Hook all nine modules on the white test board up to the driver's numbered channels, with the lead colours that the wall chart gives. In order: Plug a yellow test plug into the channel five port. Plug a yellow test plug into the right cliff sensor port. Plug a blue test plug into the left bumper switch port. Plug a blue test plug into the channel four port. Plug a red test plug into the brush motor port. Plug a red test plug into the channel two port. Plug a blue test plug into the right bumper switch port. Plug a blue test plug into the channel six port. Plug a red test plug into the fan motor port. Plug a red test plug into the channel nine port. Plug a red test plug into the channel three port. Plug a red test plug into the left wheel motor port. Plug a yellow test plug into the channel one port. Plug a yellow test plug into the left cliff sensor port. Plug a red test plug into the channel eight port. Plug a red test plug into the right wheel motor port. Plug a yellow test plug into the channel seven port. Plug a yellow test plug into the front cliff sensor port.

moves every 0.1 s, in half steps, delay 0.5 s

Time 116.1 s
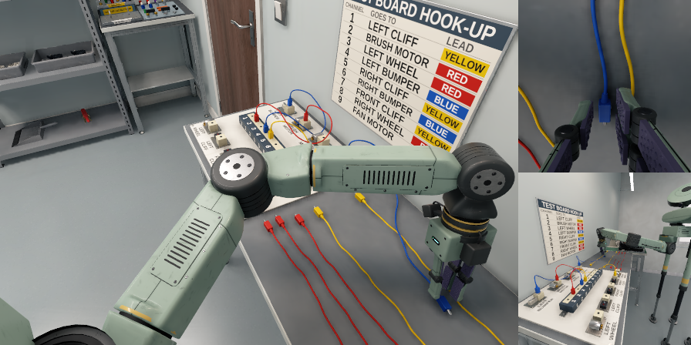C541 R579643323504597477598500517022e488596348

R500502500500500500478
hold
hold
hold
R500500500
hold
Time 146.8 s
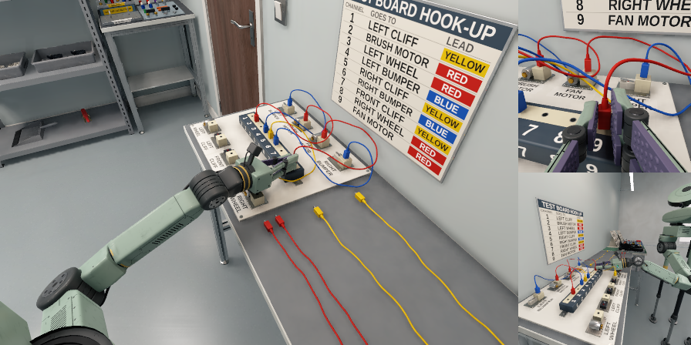C541 R513635411577519562563501422012e395657329

R504496501501500497510
hold
hold
R501500502502500499500
R498500501
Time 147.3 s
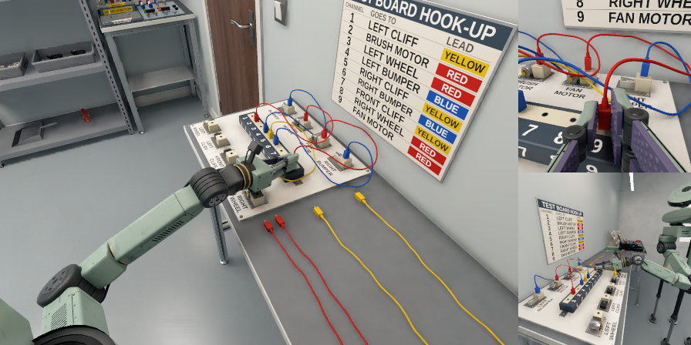C541 R513634411576521561563500422012e395655330

R486498490e482490491
R469492476499500503500e467484481
R453472465496500506500
R448450462491502511500
R454422467485506519500
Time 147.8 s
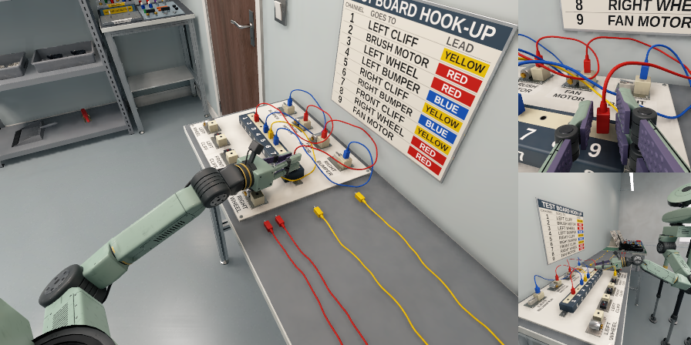C541 R514634411576520561563500422022e395656330

R467400477479508526500
R481398473476514531500
R490406461476522535500
R490426444479532534500
R491446434481538533500
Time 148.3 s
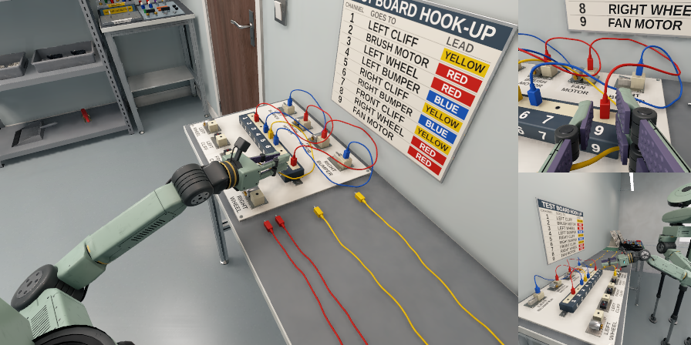C541 R503625404575529559562501421022e384643328

R489464428485542532500
R492472425487546532500
R496482434491548532500
R499488444492548534500
R502492453495550537500
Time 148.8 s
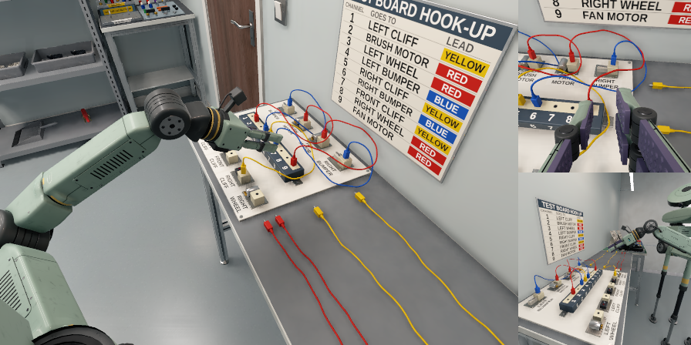C541 R499605394572557539547501412022e383613334

R504494461499548536500
R507496468502548537500
R508500474505546536500
R510502478508548537500
R512502479512548538500
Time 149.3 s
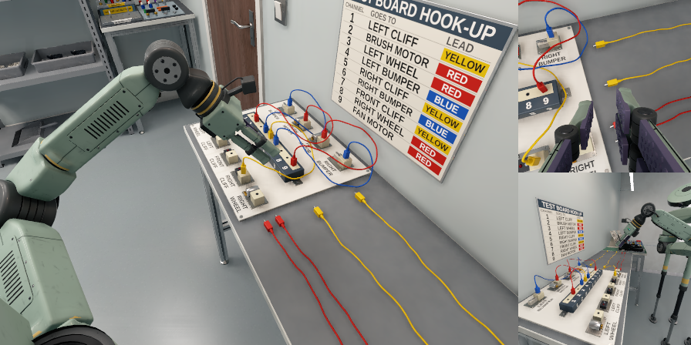C541 R498599376559581503504501400022e393597340

R512506484515546535500
R512508484519548534500
R511516488521546531500
R513524487522546531500e538454494
R514542491524546528500e526458489
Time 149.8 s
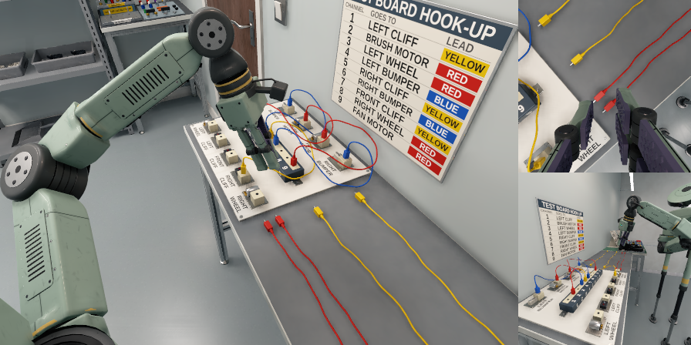C541 R500598369527596489462500407022e410585347

R515558493526546523500
R515576500523540518500
R514590506519532513500
R511588509513522506500
R507574510507514502500
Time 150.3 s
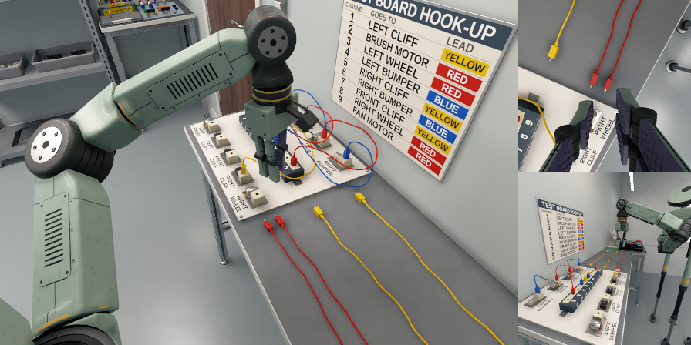C541 R503602366499600501431500428022e421577348

R505556509503508501500
R504544505
R503526503
hold
hold
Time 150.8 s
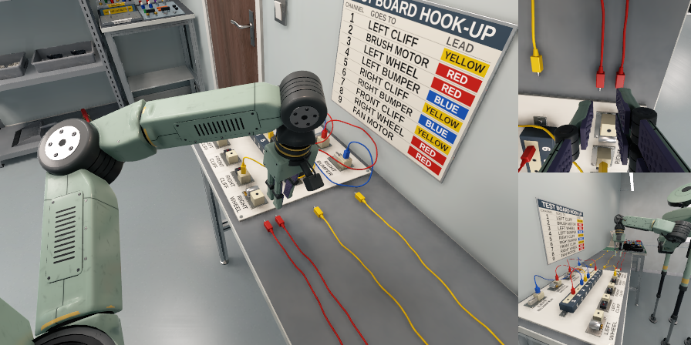C541 R506624367490598519412500452022e424581351

R502516499500502500500
R501534497500504500500
R501550497500504500500
R500554500
R500548500
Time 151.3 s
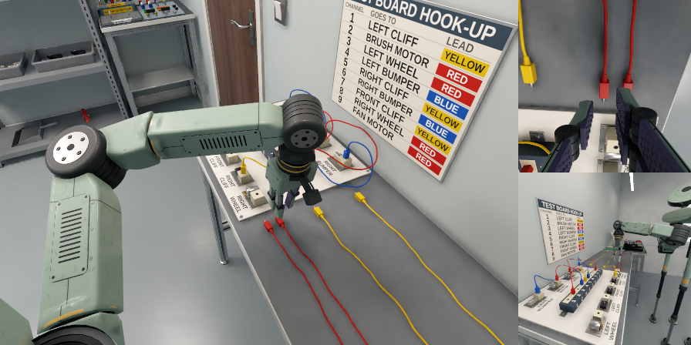C541 R507630368490597520412500453022e424583352

R500538500
R499524498
R499514498
R500506500
hold
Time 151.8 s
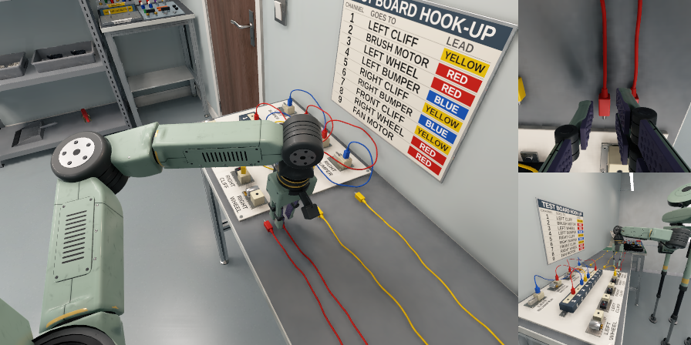C541 R507642368490597520411500455022e423588353

hold
hold
R500500500500502500478
hold
hold
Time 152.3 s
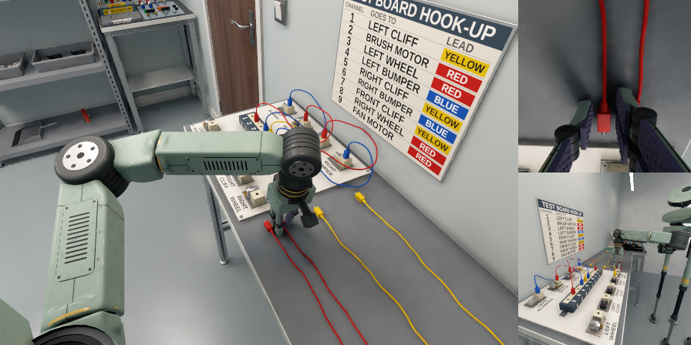C541 R507645368490597520411500455022e423590354

hold
hold
hold
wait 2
R501490502500498500500
R503474501499494498500
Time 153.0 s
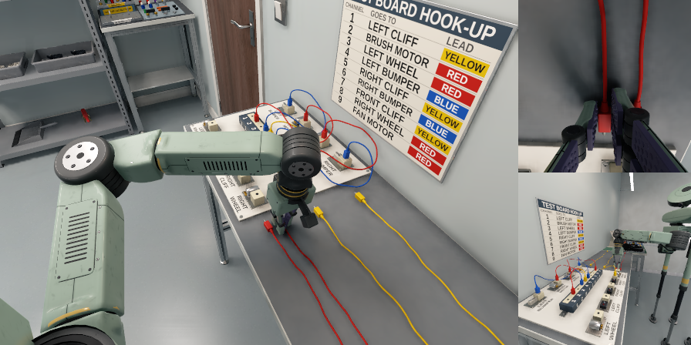C541 R507645368490597520410500456013e423590354

R503454503497488499500
R504434505497482499500
R506412513495474497500
R509396520492464494500
R507394529489456491500
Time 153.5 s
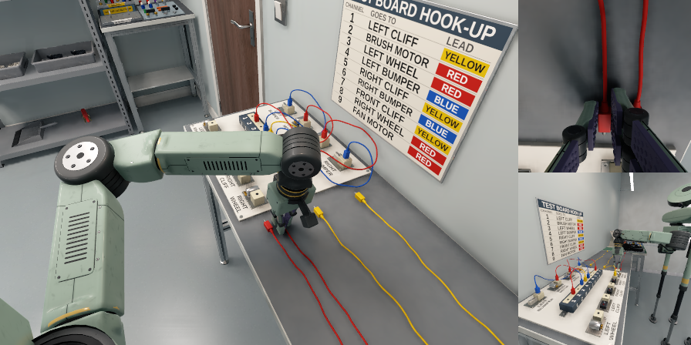C541 R507644368490597520411500455012e423589353

R505400534487450487500
R502416539487448485500
R500426546488446483500
R497440556489448478500
R490448566489450474500
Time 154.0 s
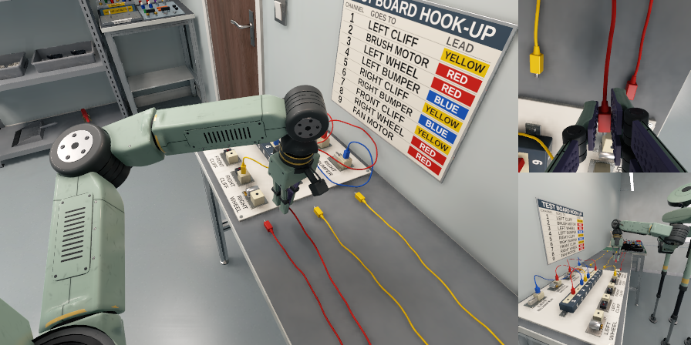C541 R509623371490599512423500436012e428579351

R482456575490454470500
R478462583491456465500
R476468588494460462500
R473474591495462459500
R469480592499466456500
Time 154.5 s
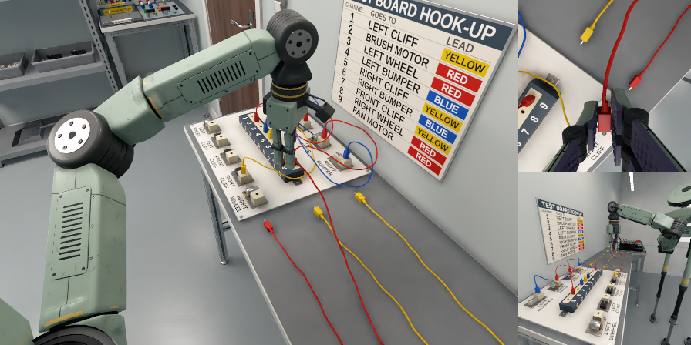C541 R509604381501600500456500410012e430575350

R466484595500468456500
R464488598504470455500
R464494598506472454500
R462498598510474453500
R462502596511474455500
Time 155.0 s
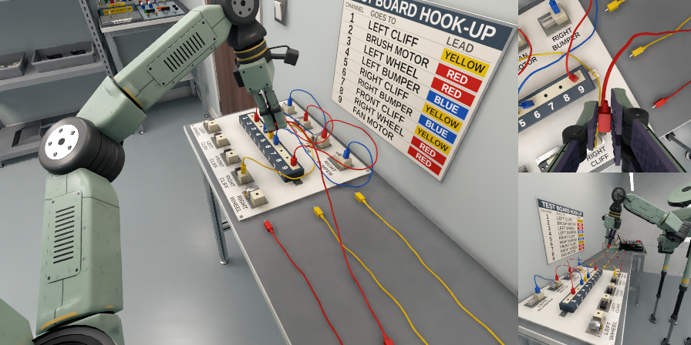C541 R503595402533595497492500400012e424579350

R461508595512474454500
R461514595516474453500
R464530589519476454500
R466550583519480454500
R472578570517486461500
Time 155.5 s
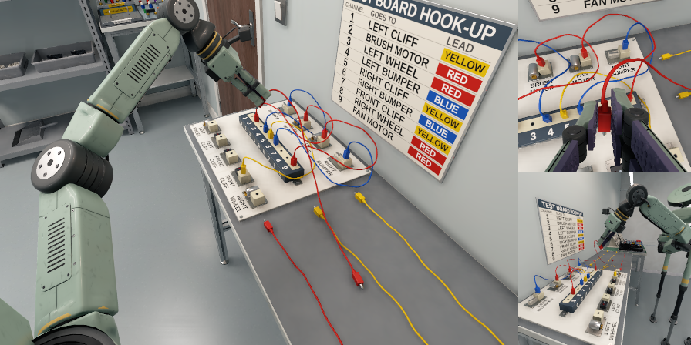C541 R493592429569571514520500402012e413594351

R480608549514494470500
R495622531508498480500
R514614518505500490500
R532590515
R543560517
